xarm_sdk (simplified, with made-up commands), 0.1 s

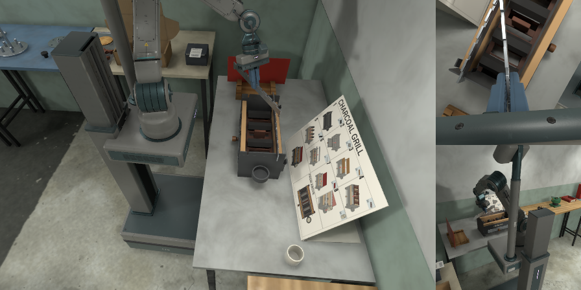R 414 137 237, 21 -30 -93, -83 -56 0, 4. Base. Camera 373 -680 857, -8 63 -77, 99 12 0
arm.set_servo_cartesian([413.8, 137.1, 236.6, -179.7, -21.3, -56.1])
arm.set_gripper_position(30)
base.move(0.0, 0.0, 0.0)

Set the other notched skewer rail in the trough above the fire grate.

arm.set_servo_cartesian([408.6, 88.1, 244.5, -180.0, -21.8, -70.0])
arm.set_gripper_position(0)
base.move(-0.2, 0.0, 0.0)
